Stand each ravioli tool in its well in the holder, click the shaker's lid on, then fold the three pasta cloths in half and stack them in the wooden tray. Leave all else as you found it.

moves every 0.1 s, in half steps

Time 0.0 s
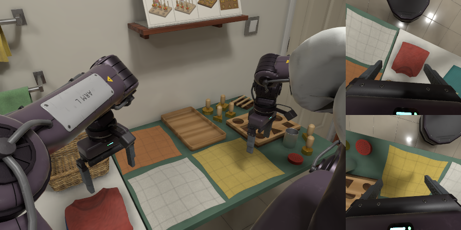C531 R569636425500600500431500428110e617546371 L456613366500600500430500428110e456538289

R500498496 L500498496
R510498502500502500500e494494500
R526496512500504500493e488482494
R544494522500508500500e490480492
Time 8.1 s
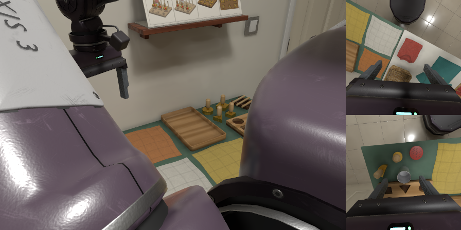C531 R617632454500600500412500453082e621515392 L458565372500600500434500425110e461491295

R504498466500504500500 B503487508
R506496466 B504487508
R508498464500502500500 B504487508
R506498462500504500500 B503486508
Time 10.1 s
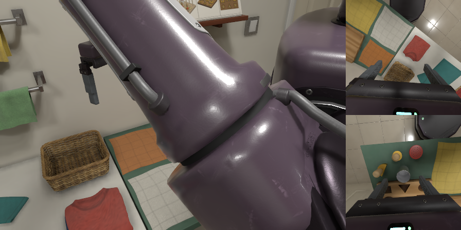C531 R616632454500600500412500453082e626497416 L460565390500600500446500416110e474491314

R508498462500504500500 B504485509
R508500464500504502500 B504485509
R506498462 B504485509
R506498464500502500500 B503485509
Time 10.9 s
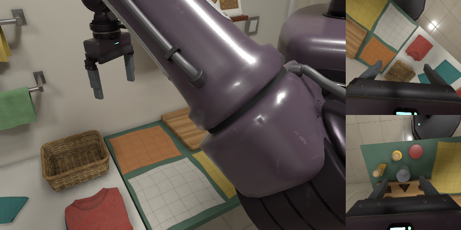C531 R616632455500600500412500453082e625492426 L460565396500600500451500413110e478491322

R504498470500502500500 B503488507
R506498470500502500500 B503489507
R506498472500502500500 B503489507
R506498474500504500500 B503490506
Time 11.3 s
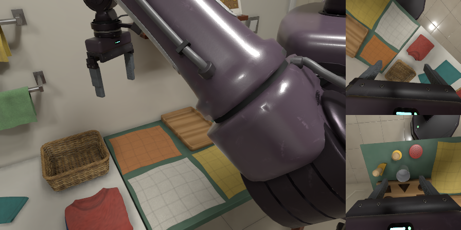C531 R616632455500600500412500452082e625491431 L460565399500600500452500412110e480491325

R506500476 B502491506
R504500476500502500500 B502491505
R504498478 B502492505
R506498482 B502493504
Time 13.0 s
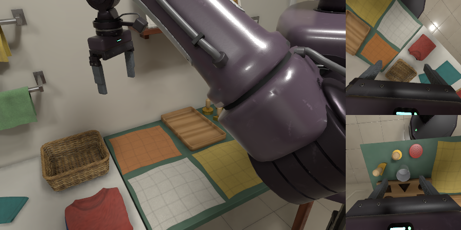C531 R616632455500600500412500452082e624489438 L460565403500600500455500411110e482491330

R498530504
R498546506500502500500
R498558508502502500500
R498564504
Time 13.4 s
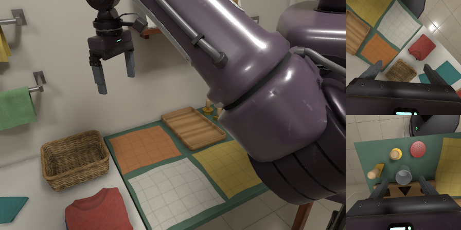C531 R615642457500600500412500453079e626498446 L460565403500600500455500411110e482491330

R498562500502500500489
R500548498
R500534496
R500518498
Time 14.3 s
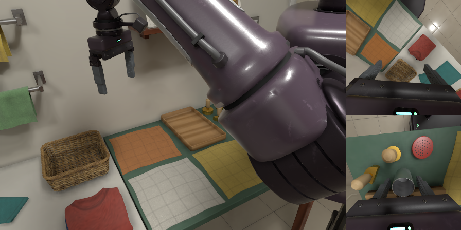C531 R615654457500600500412500453068e626510454 L460565403500600500455500411110e482491330

R502498498
R502498498500500500460
R500498496500500500460
R500498496500500500490
R502498498500500500490
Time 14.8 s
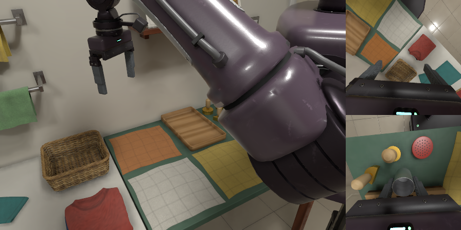C531 R614654457500600500412500453049e626510454 L460565403500600500455500411110e482491330

R502498498500500500490
hold
hold
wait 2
R500482498
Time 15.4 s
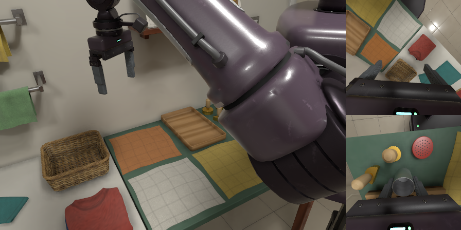C531 R615654457500600500412500453049e626509454 L460565403500600500455500411110e482491330

R500464498
R498444500
R492434504
R476448520
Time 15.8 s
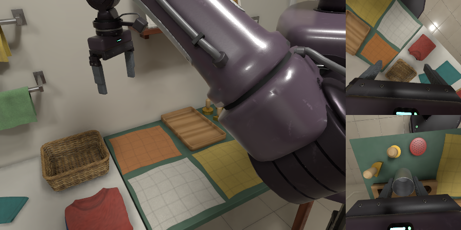C531 R613642458500600500412500453049e626499447 L460565403500600500455500411110e482491330

R460468536
R448486548
R446496550
R444500548
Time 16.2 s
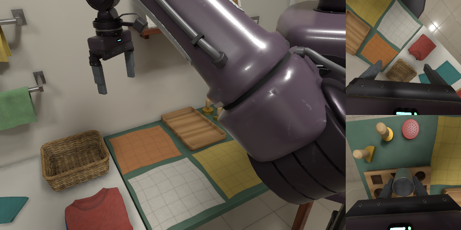C531 R603639468500600500412500453049e625500448 L460565403500600500455500411110e482491330

R444498548
R444498546
R446498546
R444498548
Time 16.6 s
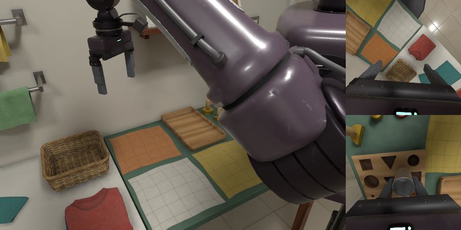C531 R589639480500600500412500453049e624506454 L460565403500600500455500411110e482491330

R444498548
R446498548
R446498548
R446502546
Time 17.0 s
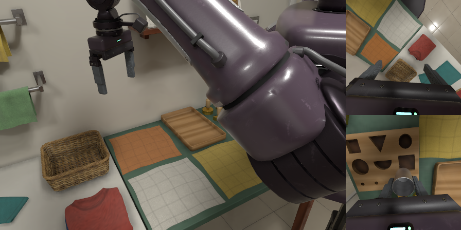C531 R576639491500600500411500453049e621515460 L460565403500600500455500411110e482491330

R450508542
R468518528
R486526510
R498516500
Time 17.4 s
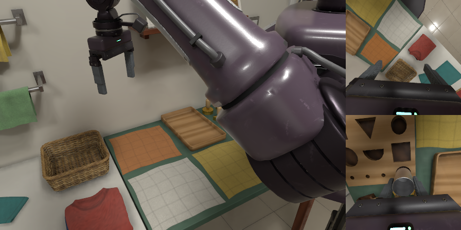C531 R570644497500600500412500453049e618525465 L460565403500600500455500411110e482491330

R502504498
hold
hold
hold
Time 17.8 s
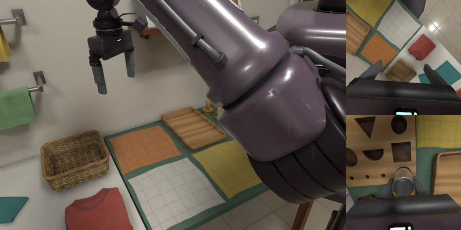C531 R570644497500600500412500453049e617526465 L460565403500600500455500411110e482490330

hold
hold
hold
R500500496
R500506496
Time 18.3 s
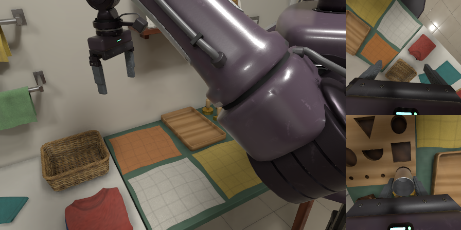C531 R570645497500600500412500453049e617526465 L460565403500600500455500411110e482491330

R500508498
R500508498
R502508498
R502506496
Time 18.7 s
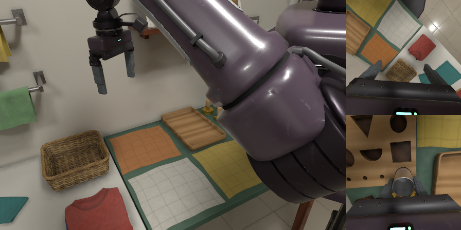C531 R570647497500600500412500453049e617528466 L460565403500600500455500411110e482491330

R502506496
R502506498
R502506498
R500506496
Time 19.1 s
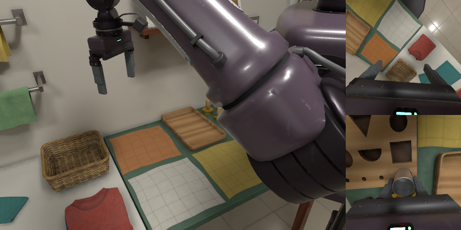C531 R570649497500600500412500453049e616529466 L460565403500600500455500411110e482491330

R500506496
R502506498
R502506498
R500506496
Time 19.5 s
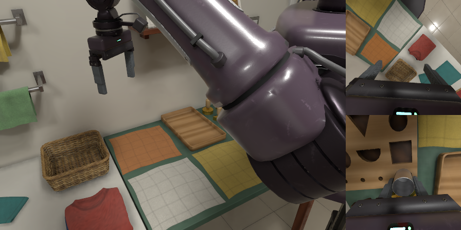C531 R570651497500600500412500453049e616530466 L460565403500600500455500411110e482491330

R500498498
hold
hold
hold
hold
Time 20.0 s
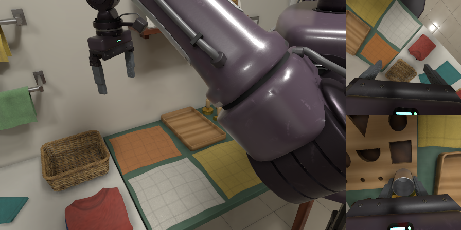C531 R570651497500600500412500453049e616530466 L460565403500600500455500411110e482491330

hold
R502498496500500502520
hold
hold
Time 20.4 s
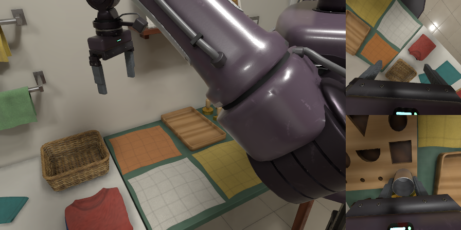C531 R570651497499600500412499453049e616529466 L460565403500600500455500411110e482491330

hold
hold
R500498498
hold
hold
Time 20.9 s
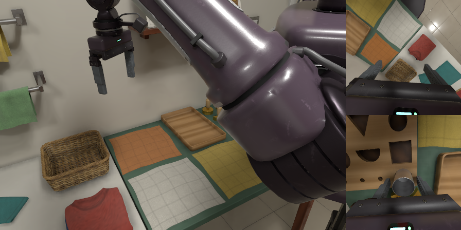C531 R570651497499600500412499453069e616530466 L460565403500600500455500411110e482491330

R500480498
R500460498
R500440506502498500500
R500432518506496502494
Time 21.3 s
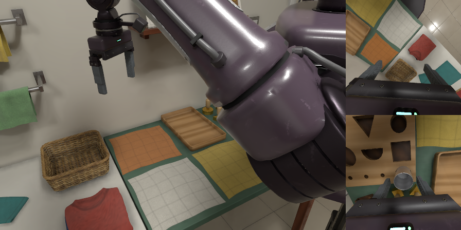C531 R570643498499600501412500453069e618525465 L460565403500600500455500411110e482491330

R494452544510488508500
R492482572516480512489
R489498586518476514500
R489502586520476514495
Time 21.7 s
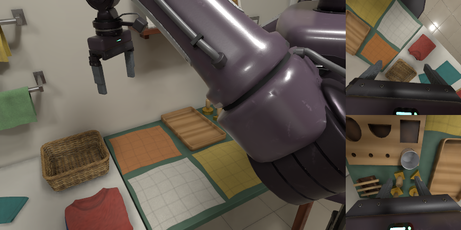C531 R568637512491599510419498442058e618522464 L460565403500600500455500411110e482491330

R489500584520476514500
R489498582520478514496
R485504578518482512500
R482514572514486510500
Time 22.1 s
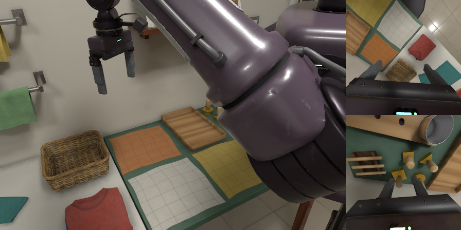C531 R565638531478595521430500429048e617528466 L460565403500600500455500411110e482491330

R480518556508492506500
R484518536
R492510516
R498500500500500500497
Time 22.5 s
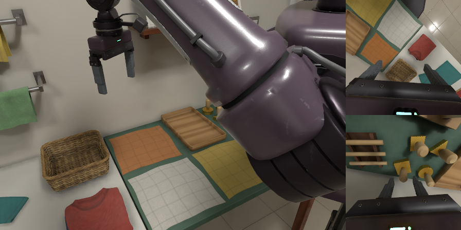C531 R561642540475594523433500426048e613537468 L460565403500600500455500411110e482491330

hold
hold
hold
hold
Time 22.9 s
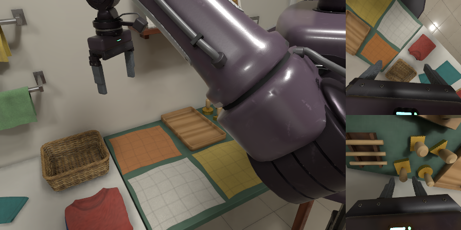C531 R561642540475594523433500426045e613537468 L460565403500600500455500411110e482490329

hold
hold
hold
hold
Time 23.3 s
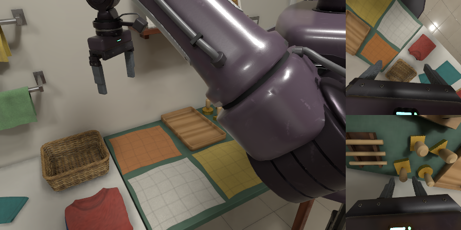C531 R561642540475594523433500426045e613537468 L460565403500600500455500411110e482491330

hold
R500510500
R498522502
R494536504
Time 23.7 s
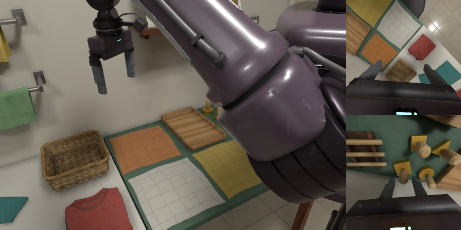C531 R560645541475594523433500426045e612540469 L460565403500600500455500411110e482491330

R492544506
R492540504
R496526502
R498510500
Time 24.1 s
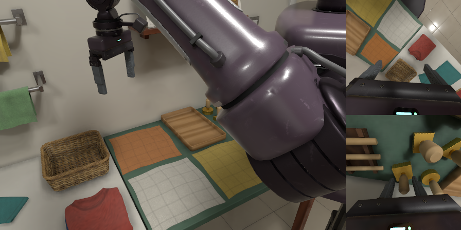C531 R559654543475594523433500426045e609548469 L460565403500600500455500411110e482491330

hold
hold
R502496496500500500460
R502498496500500500460
R500498496500500500460
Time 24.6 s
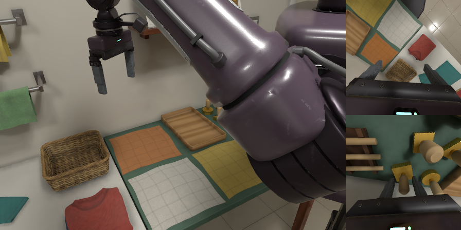C531 R559654543475594523433500426045e608549469 L460565403500600500455500411110e482490330

hold
R502496496502500500467
hold
hold
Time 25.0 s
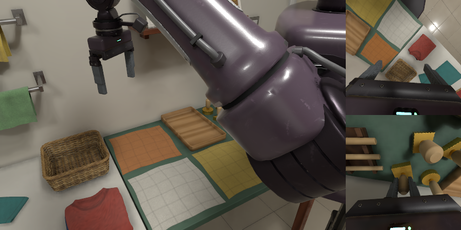C531 R559654543475594523433500426024e608549469 L460565403500600500455500411110e482490330

hold
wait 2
R502496498500500500500
R502494498
R502480496
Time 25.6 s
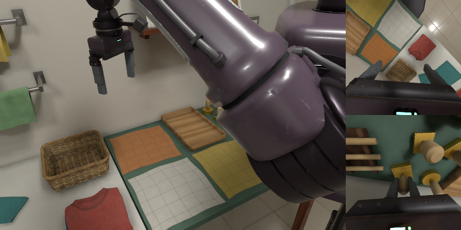C531 R559654543475594523433500426024e608549469 L460565403500600500455500411110e482490330

R506462494
R514444494
R520432492500502500500
R538440484500508500500
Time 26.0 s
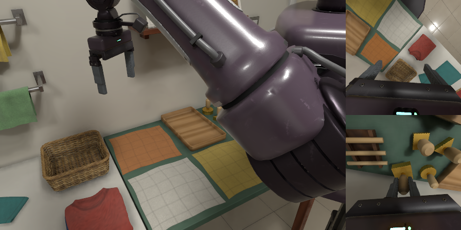C531 R561643542475594523432500427024e612539469 L460565403500600500455500411110e482490329

R554458474500512500500
R562476466500516502500
R564486460500518500500
R556492448500518500500
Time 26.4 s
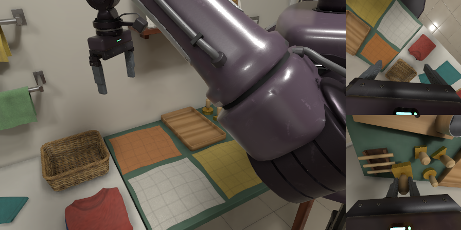C531 R572637537477594526425500434024e618524464 L460565403500600500455500411110e482491330

R548496438500516500500
R540498432500516500500
R534496430500516500500
R532496430500514500500
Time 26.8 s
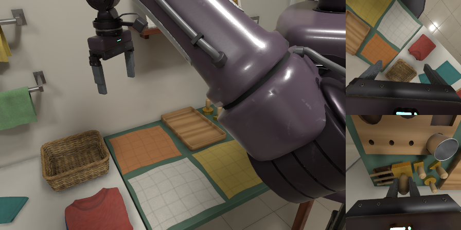C531 R583637522482594529416500445024e621513459 L460565403500600500455500411110e482491330

R534498428498514500500
R534498428498516500500
R534498430500516500500
R532498430500514500500
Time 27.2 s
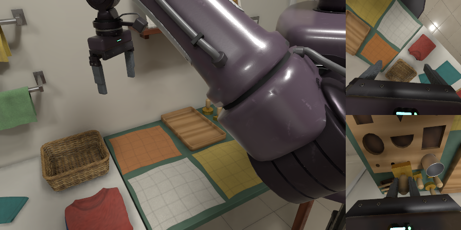C531 R591637507485594530410500456024e624506453 L460565403500600500455500411110e482491330

R528498430500514500500
R510500430500514500500
R488502432500510500500
R462504442
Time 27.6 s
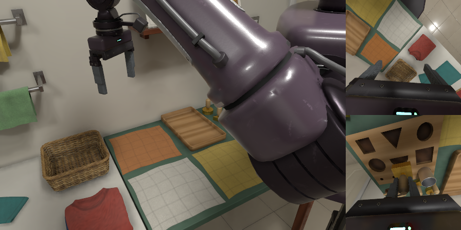C531 R593637492488594532406500465024e625502449 L460565403500600500455500411110e482491330

R444506454500502500500
R436510460
R440516466
R462526480
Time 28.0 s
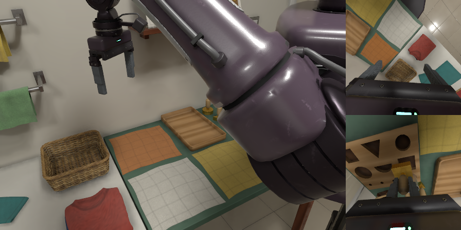C531 R580640483489594532406500466024e624507454 L460565403500600500455500411110e482491330

R486530492
R498518498
hold
hold
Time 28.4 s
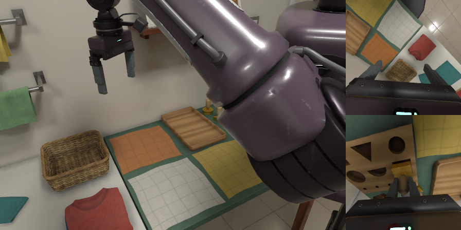C531 R578644483488594532406500466024e623512457 L460565403500600500455500411110e482491330

hold
hold
hold
hold
hold
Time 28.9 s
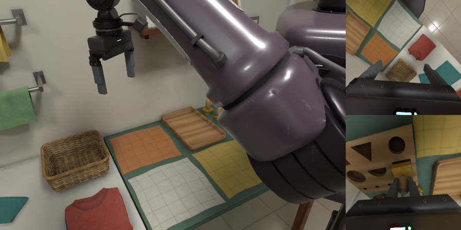C531 R578644483489594532406500466024e623512457 L460565403500600500455500411110e482491330

hold
R502498498
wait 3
R500500498
R500504496
R500508496
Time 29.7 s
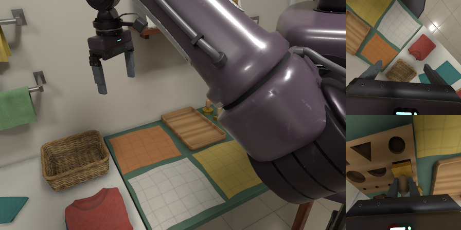C531 R578645483488594532406500466024e623513457 L460565403500600500455500411110e482491330

R500508496
R500506498
R500506498
R502506498
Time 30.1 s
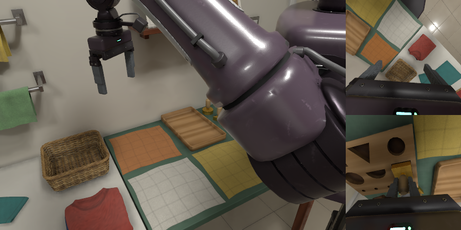C531 R577647483489594532406500466024e623514458 L460565403500600500455500411110e482491330

R502506498
R500506496
R500506496
R502506498
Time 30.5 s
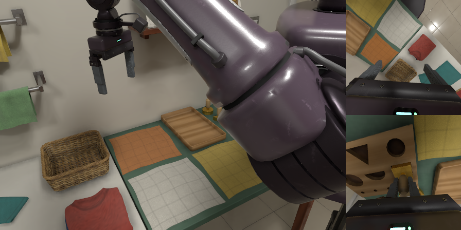C531 R577649483488594532406500466024e622516459 L460565403500600500455500411110e482491330

R502506498
R502506496
R502506496
R500498498
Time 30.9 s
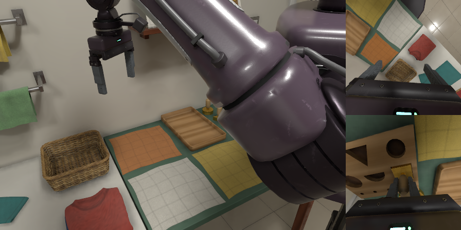C531 R578650483488594532406500466024e622517460 L460565403500600500455500411110e482491330

hold
hold
R502498498
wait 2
R502498496500500500522
